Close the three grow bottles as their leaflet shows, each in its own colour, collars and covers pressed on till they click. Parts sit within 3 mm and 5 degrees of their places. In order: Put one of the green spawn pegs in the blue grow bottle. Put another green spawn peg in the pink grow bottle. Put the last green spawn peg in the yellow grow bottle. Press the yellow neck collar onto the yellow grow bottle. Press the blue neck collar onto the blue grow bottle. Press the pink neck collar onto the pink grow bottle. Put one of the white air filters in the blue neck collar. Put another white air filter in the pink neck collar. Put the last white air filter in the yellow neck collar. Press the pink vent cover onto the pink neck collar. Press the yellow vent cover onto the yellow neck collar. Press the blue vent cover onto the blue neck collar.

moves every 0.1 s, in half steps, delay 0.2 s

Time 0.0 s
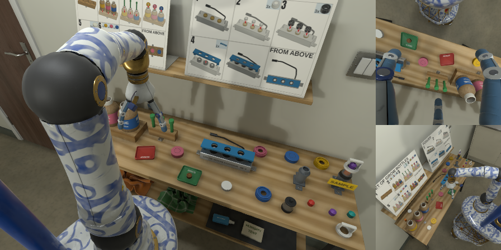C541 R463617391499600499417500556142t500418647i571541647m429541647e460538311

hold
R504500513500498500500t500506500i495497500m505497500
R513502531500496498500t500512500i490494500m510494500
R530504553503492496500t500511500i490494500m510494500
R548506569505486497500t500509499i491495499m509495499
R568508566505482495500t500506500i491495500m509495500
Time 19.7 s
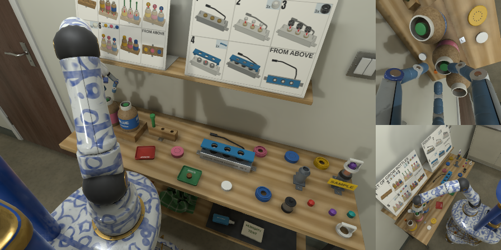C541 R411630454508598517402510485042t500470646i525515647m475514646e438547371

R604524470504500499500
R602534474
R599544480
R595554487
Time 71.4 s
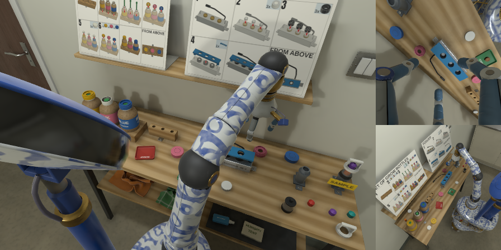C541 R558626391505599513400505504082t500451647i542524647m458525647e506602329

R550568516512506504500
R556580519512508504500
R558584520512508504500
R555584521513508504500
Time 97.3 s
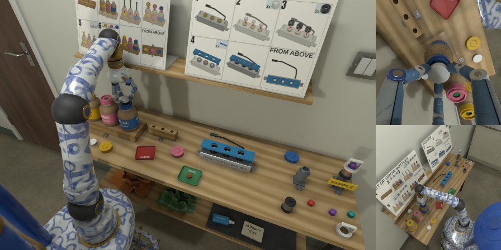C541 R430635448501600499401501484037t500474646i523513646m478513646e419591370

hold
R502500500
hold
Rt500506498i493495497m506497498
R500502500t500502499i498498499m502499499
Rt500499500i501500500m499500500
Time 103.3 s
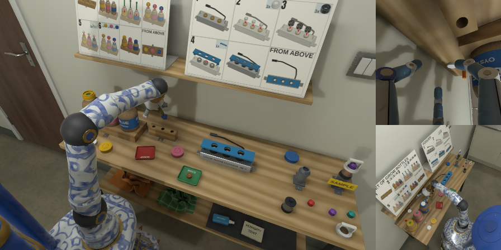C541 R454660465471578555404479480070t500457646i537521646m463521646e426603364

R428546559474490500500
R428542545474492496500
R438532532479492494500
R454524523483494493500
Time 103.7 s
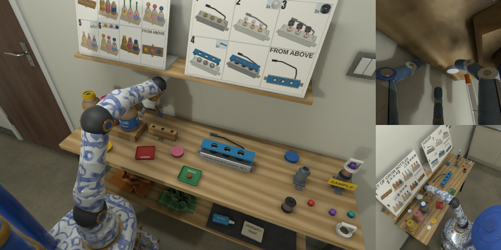C541 R443672479464583542407471478070t500457646i537521646m463521646e430609380

R476512512
R491504505
hold
hold
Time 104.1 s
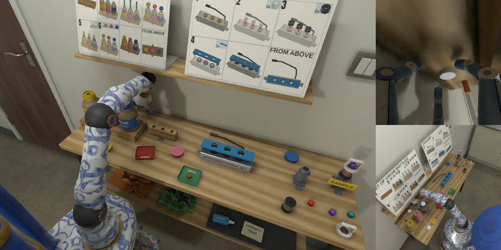C541 R433678484466589530407472477070t500457646i537521646m463521646e428613389

R483496503494500497500
R465494506489500492500
R458498511486500488500
R462504512484502483500
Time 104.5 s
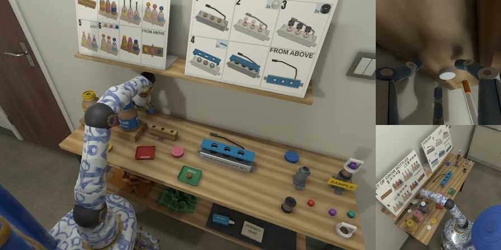C541 R432678484466590529407472478070t500457646i537521646m463521646e427614389

R468510511483502481500
R476510508483502479500
R484510510485502479500
R487510508485500479500
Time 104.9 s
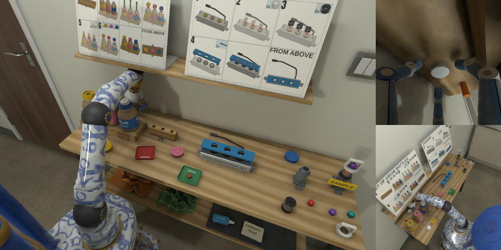C541 R424678486477595519404480481070t500457646i537521646m463521646e422616394

R490508509485500481500
R492508509485502481500
R495506507486502484500
R495504505490500488500
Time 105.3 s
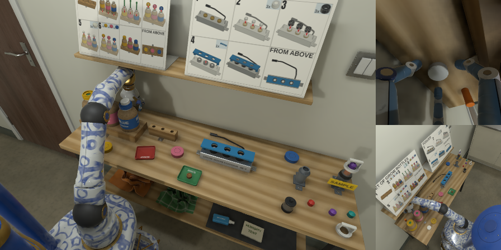C541 R422681487491599508402492483070t500457646i537521646m463521646e417622402

R497502504493500493500
hold
R500500500
hold
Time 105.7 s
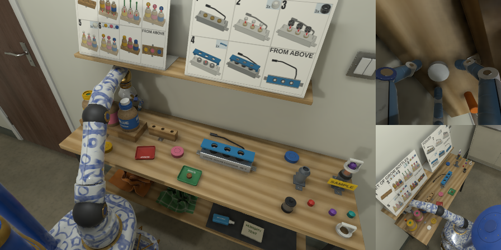C541 R421682489500600500401500484070t500457646i537521646m463521646e415628408

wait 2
Rt500505500i496498500m504498500
hold
Ri496498500m504498500
Rt500505500i496497500m504498500
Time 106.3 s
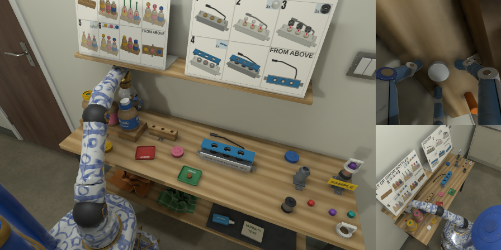C541 R421682489500600500401500484066t500459646i536521647m464520646e414628408

Ri496497500m504498500
Rt500505500i496497500m504498500
Rt500504500i496498500m504498500
Rt500504500i496498500m504498500
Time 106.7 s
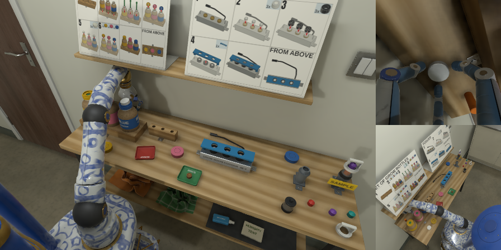C541 R421682489500600500401500484055t500465646i531518647m469518646e414628408

Rt500504500i496498500m504498500
Rt500504500i496498500m504498500
Rt500504500i496498500m504498500
Rt500504500i496498500m504498500
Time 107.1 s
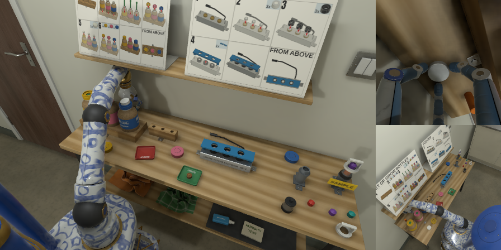C541 R421682489500600500401500484045t500470646i526515646m473516646e414628408

Rt500499500i501500500m504498500
Rt500499500i501500500m504498500
Rm504498500
Rm504497500
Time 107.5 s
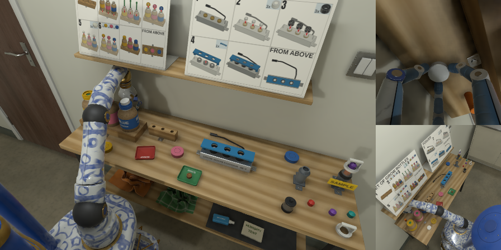C541 R421682489500600500401500484040t500471647i525515647m477513646e414628408

Ri499499500m500499500
Rt500504499i494497498m504497498
Rt500508497i490494496m508496496
Rt500509497i490494496m509495496
R500496498501500504500
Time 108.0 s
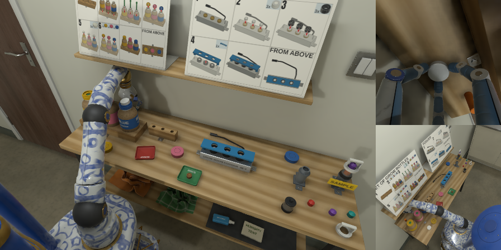C541 R421682489500600500401500484039t500471647i525514647m480512647e414628408

R503490494505500509500t500507498
R506486491508500513500
R508490491511500518500
R510494491513500520500
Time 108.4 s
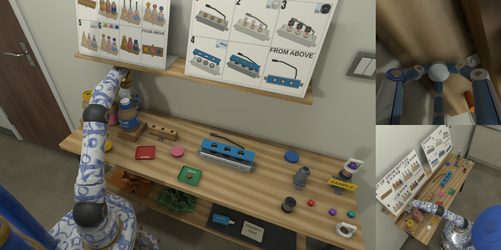C541 R421681488497600501401498484036t500472646i524514646m480512646e415627407

R510496491513500520500
R511494492513500520500t500509497i489493496m510494496
R513492494513500520500i488493495m511494495e516482474
R515490492513500520500t500510497m511493495
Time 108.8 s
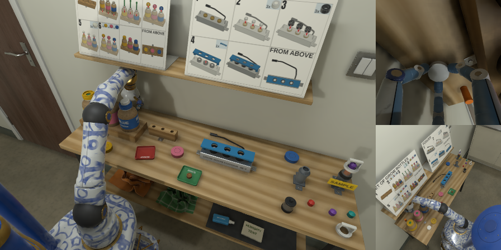C541 R422680487484598510402486484036t500472646i524514646m481512646e420621400

R515488492513500520500
R517486493513500518500t500510496i487492494m512493494
R520484491513500518500i487492495
R524482490515502519500
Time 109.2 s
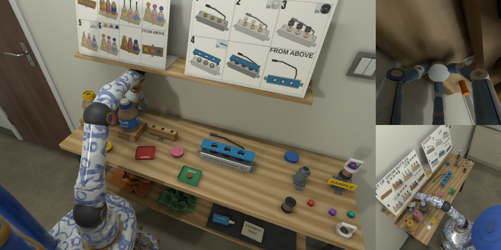C541 R425678486470594519405473482036t500473646i524514646m481511646e424617395

R530480489517502519500
R539476486521502520500
R554474480525502520500
R568472467528504517500
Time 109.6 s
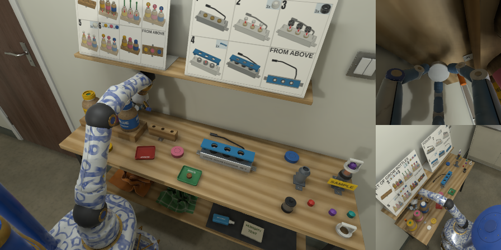C541 R429674484458586529409463479036t500473646i524514646m481511646e428614389

R583470451529506509500
R580464432525506498500
R564460417518508489500
R541446411509508481500
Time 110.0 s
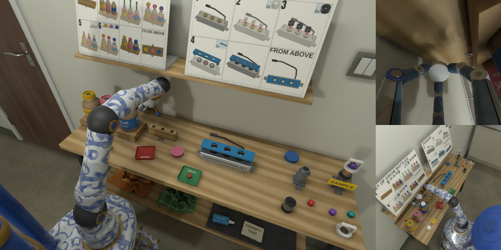C541 R443668478451573546413458474036t500473646i524514646m481511646e434610379

R520428414498506477500
R502416423488504474500
R487408431480504472500
R471406443476502472500
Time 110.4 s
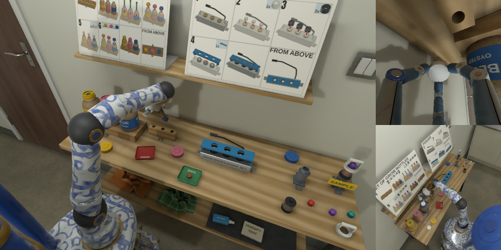C541 R453656461462574555408470476036t500473646i524514646m481511646e427603362

R459406451472502473500
R443416464470504473500
R425432478468504474500
R409450489468502474500
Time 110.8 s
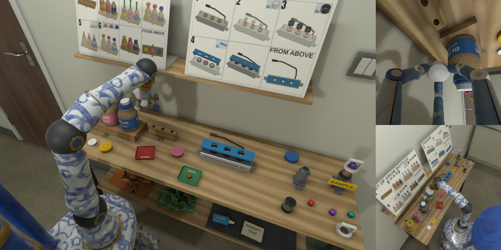C541 R448638448479587544403486481035t500473646i524514646m481511646e419601353

R401470496469502477500
R407482499473502479500
R425488500478502484500
R451494502485502490500
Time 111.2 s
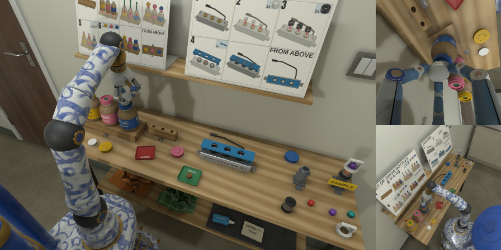C541 R432627443496597524401500484035t500473646i524514646m481511646e417601357

R477498502
hold
hold
hold
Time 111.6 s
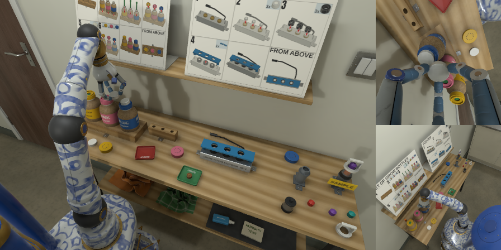C541 R421626443505599513401507485035t500473646i524514646m481511646e416602363

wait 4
R498502502
Re499492496
R500502500e497484491
Re496474487
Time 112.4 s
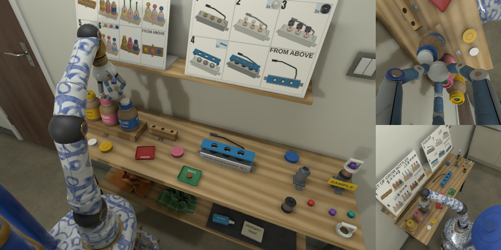C541 R421626443505599513401507485035t500473646i524514646m481511646e416602363

Re496470485
Re497464483
Re497458483
Re497454483
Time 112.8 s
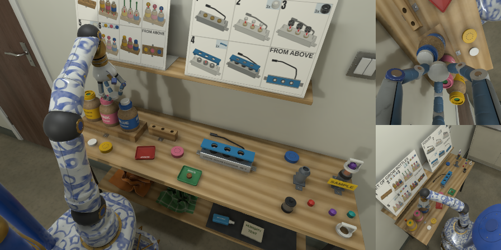C541 R421626443505599513401507485035t500473646i524514646m481511646e416598361

Re499454484
Ri487491494m511493495e498456486
Re498456489
R500498500e498458489
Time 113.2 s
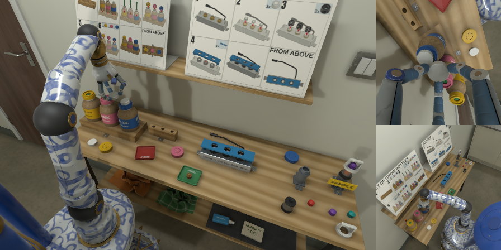C541 R421626443505599513401507485035t500473646i524514646m481511646e415589357

R500498500e497462491
Rt500509497i490493496m509495496e497466493
R500498500t500507498i492494497m507496498e499474496
Re498480498
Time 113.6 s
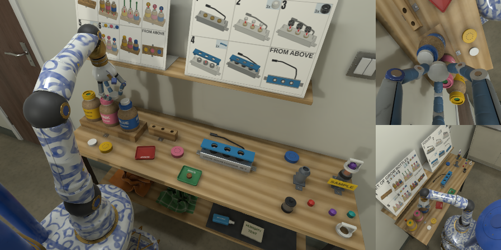C541 R421626443505599513401507485036t500472646i524514646m481511646e415580355

hold
hold
hold
hold
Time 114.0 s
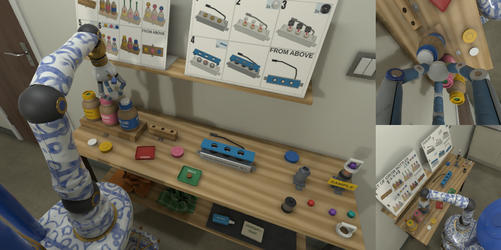C541 R421626443505599513401507485036t500472646i524514646m481511646e414576354

hold
R484502512496500501500
R465504527491500503500
R444508544487498504500
R435508550485498506500
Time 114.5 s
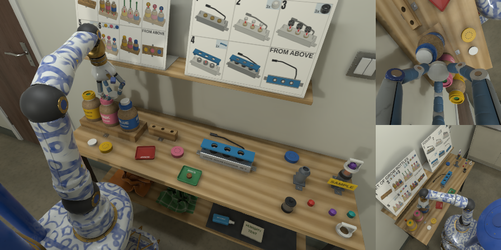C541 R419626445504599511401506485036t500472646i524514646m481511646e414576356

R442508547487500506500t500508497i491494496m508495496
R458508536489500504500t500510497i489493496m509494496
R477504518t500508497i491494496m508495496
Rt500509497i489493496m509494496
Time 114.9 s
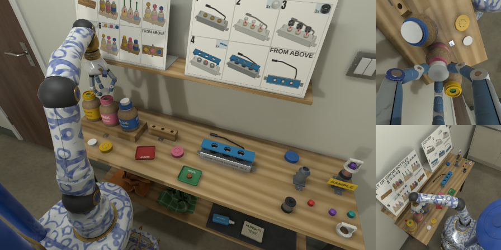C541 R407628454501600501401501484036t500472646i524514646m481511646e415580372

Rt500508498i492494497m507495497
hold
R502502500m507496497
R503512505t500508497
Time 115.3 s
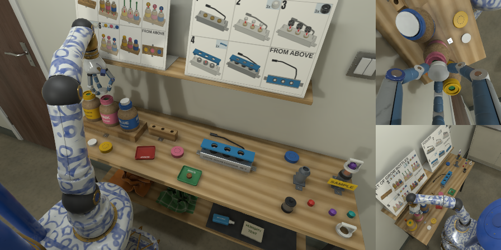C541 R405628455501600500401501484036t500472646i524514646m481511646e414581376

R502522511
R502530511
R503532509
R501526504
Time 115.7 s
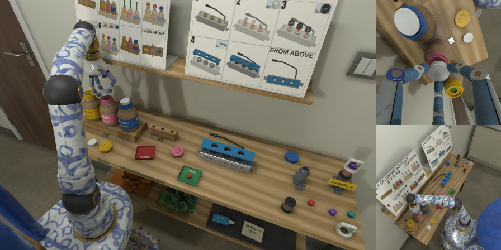C541 R405631457500600500401500484036t500472646i524514646m481511646e415581377

R500520500
R500510500
R500504500
hold
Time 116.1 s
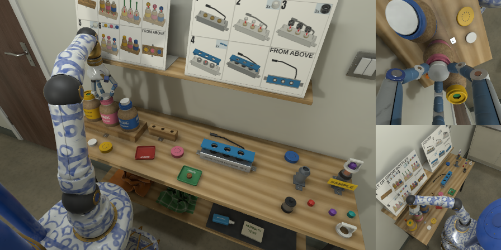C541 R405637457501600499401500484036t500472646i524514646m481511646e415582377

hold
Rt500506498i493496498m505496498
Rt500502499i498499499m502499499
Rt500499500i501500500m499500500
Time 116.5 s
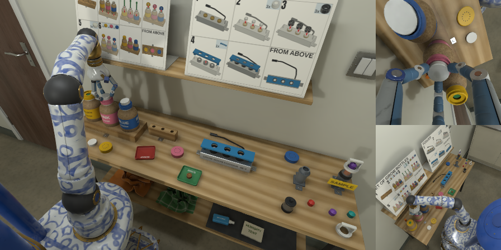C541 R405637457501600500401500484036t500472646i524514646m481511646e415582377

R500500500t500499500i501500500m499501500
Rt500498500i502501500m499501500
Rt500498500i502501500m498501500
Rt500494500i505503500m494503500
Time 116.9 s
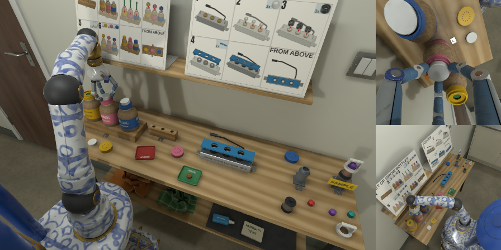C541 R405637457501600500401500484039t500471646i526515647m479512647e415582377

Rt500489500i509505500m487507500
Rt500488500i510506500m486508500
Rt500493500i507504500m489506500
Rt500497500
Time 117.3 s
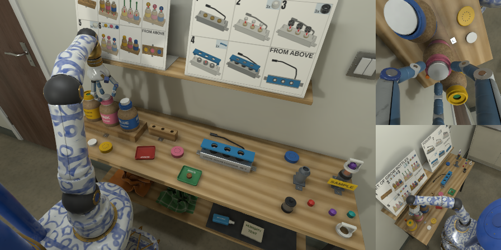C541 R405637457501600500401500484056t500462647i532518647m471517647e415582377

hold
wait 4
R500498500
R500482498
R499466494
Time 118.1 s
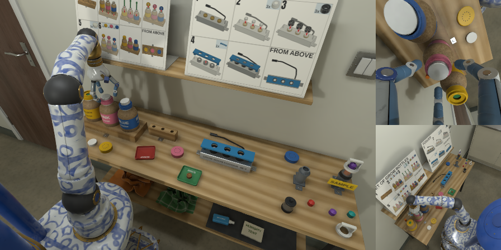C541 R405637457501600500401500484069t500457647i537521647m463521647e415582377

R492464476502500498500
R483474457
R472504433502502498500
R466536424
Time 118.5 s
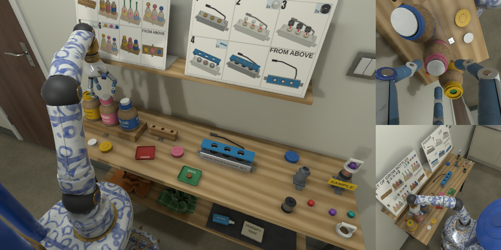C541 R404631454501600501401501484069t500457647i537521647m463521647e415581375

R463566427
R465584442
R467596452498498502500
R469600456
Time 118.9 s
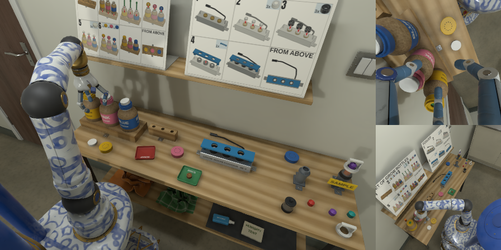C541 R397641440502600502401502485069t500457647i537521647m463521647e413577360

R470600463498500502500
R471594467498500502500
R476578472
R485554479
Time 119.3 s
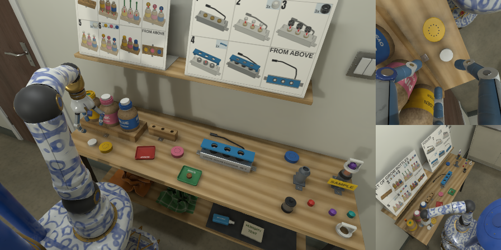C541 R391662431501600500401501485069t500457647i537521647m463521647e411576355

R493528491
hold
hold
R500498500
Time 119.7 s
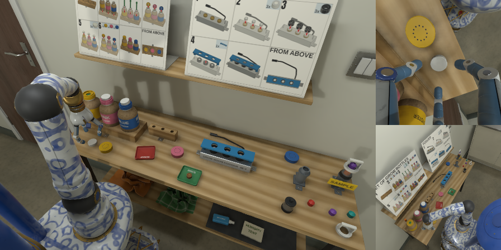C541 R388672427501600500401501484069t500457647i537521647m463521647e411576356

R500500500t500503500i498499500m503499500
R500514500t500505500i496498500m504498500
R500528500t500505500m504498500
R500536500t500505500i496498500m504497500
R500536498t500502499i497498499m503498499
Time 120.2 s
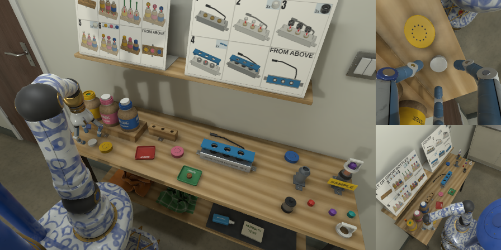C541 R388673427501600500401501484064t500461647i535520647m465520647e411576357

R500532498t500506499i492495498m508495498
R500526500t500501500i499499500m501499500
R500514500t500505499i495497499m505497499
R500504500t500498501i502501501m498502501
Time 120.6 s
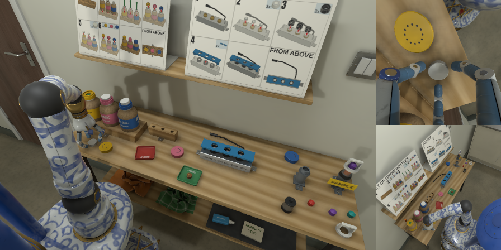C541 R388681427501600500401501484051t500466646i529517646m471516646e411577360

Ri502501501
Rm497502501
Rt500503500i498499500m502499500
Rt500505500i496498500m504497500
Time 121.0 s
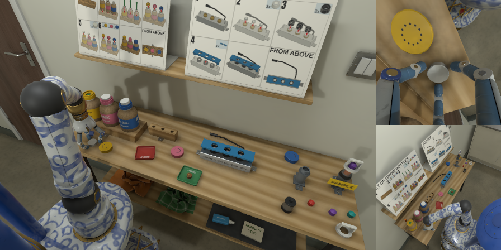C541 R388682427501600500401501484054t500465647i530517647m470518646e411577361

Rt500505500
Rt500505500i496498500m504498500
Rt500505500i496498500m504498500
Rt500505500i496498500m504498500
Rt500505500i496498500m504498500
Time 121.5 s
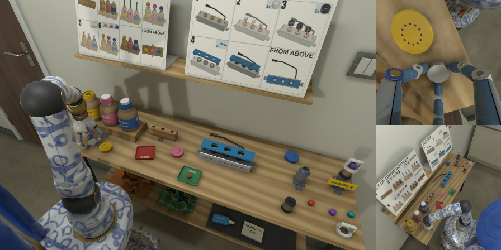C541 R388682427501600500401501484044t500470647i526515647m474515646e411577361

Rt500500499i501500500m504498500
Rt500503499i496497499m503498499
Rt500508497i490494496m508495496
Rt500511496i486492494m511493495
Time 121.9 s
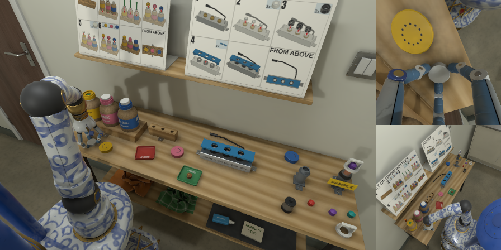C541 R388682427501600500401501484039t500473647i525515647m477513647e411577361

Rt500508497i489494495m508495496
R500496500t500508497
R500476500i490493496m509495496
R500452502
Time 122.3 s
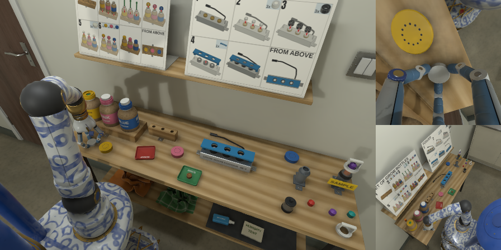C541 R388682427501600500401501484036t500475646i523514646m478513646e411577361

R496424512t500509497
R492406523i489492496m510494496
R490396535t500510496i488491495m512494495
R489398543t500511496i487491494m513493495
